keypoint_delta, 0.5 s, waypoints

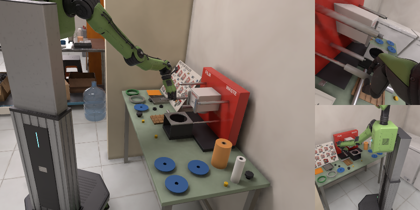R 151 631 1372, 17 97 18, 26 13 -96, 7, tips 18 32 106, 18 61 108, 6 45 63, -10 43 55. Base. Camera 775, 3 44 90, 100 -8 0

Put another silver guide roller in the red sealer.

R501501501502500497500499505t500501499i500499500m500499500r500499501 B500500499
